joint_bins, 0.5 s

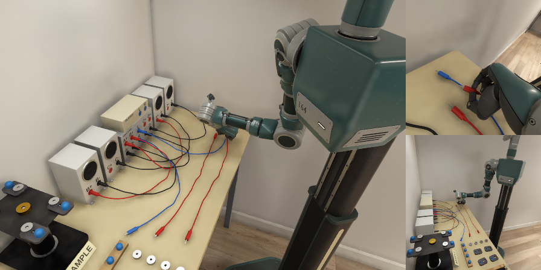R joints -18 6 43 97 -21 -109 153, 90 -500 25, -7 -40 -91, -98 20 -1, 1, tips 17 34 107, 19 55 109, 6 44 65, -9 40 58, -21 40 53. Torso joints 876. Base. Camera 475 440 776, -22 -77 -60, -97 25 4

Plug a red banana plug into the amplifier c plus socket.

131 142 100 153 130 127 99 0 128 128 128 128 128 128 128 129 128 128 129 127 128 129 127 128 128 128 128
